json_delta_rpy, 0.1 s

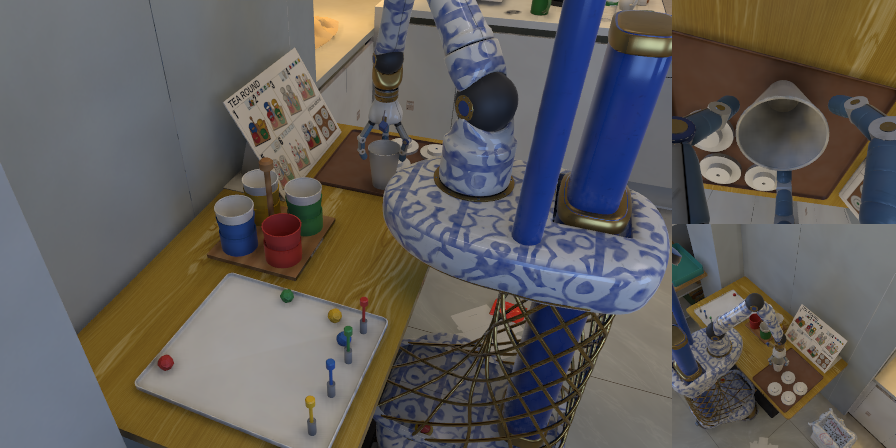R 329 -266 840, 0 -1 -100, 96 -28 1, 98, tips 0 -57 147, 49 28 147, -49 28 147. Base. Camera -36 970 1558, 30 -74 -60, -93 -37 -1

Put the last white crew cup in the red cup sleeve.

{"arm": {"grip": 0.64, "thumb": {"thumb_x": 0.0, "thumb_y": 7.2, "thumb_z": 0.0}, "index": {"index_x": -4.8, "index_y": -1.4, "index_z": 0.0}, "middle": {"middle_x": 4.3, "middle_y": -3.2, "middle_z": 0.0}}}
